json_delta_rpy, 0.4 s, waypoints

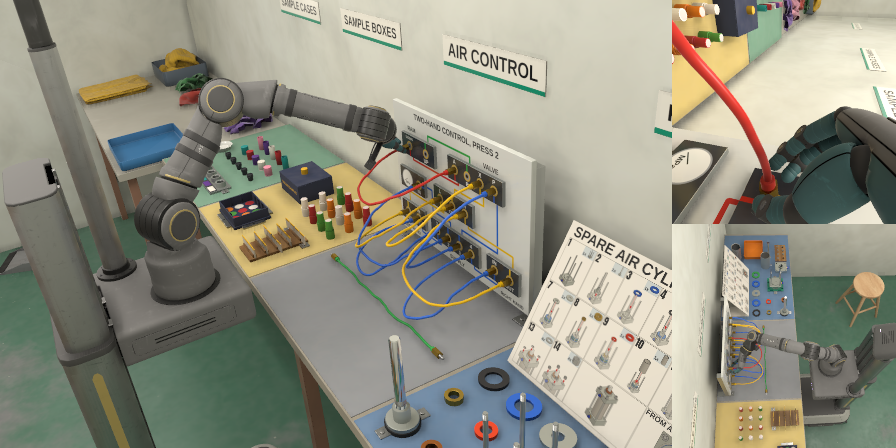R 632 43 279, 72 9 -69, -1 99 12, 22, tips 13 22 104, 18 57 106, 3 57 105. Base. Camera -85 -1229 881, 34 81 -48, 89 -44 -12

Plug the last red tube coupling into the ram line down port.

{"arm": {"position": {"x": -9.9, "y": 0.3, "z": -3.8}, "rotation": {"roll": -4.0, "pitch": -25.6, "yaw": -1.2}, "grip": 0.27, "thumb": {"thumb_x": -0.4, "thumb_y": -0.3, "thumb_z": 0.0}, "index": {"index_x": 0.1, "index_y": 0.4, "index_z": -0.8}, "middle": {"middle_x": -0.3, "middle_y": -0.6, "middle_z": -0.2}}}
